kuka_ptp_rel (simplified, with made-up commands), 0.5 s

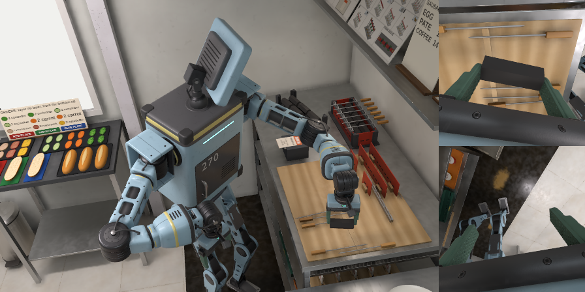R joints 86 67 -91 136 77 -85 70, 298 -269 134, 0 0 -100, 0 -100 0, 110. L joints 81 17 -70 64 68 -95 -13, 567 134 125, 0 1 -100, -83 -55 0, 85. Torso joints 510. Base. Camera 1040 -856 1337, -59 54 -61, 73 67 -12

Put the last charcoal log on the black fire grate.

R: PTP_REL {A1 0.03, A2 -0.03, A3 0.01, A4 0.15, A5 -0.02, A6 -0.07, A7 0.18}
L: PTP_REL {A1 1.01, A2 0.28, A3 0.71, A4 0.94, A5 0.51, A6 -1.57, A7 0.45}
L: GRIP(76.4)
SET_base({forward -0.5, left 0.5, turn_left 0.06})
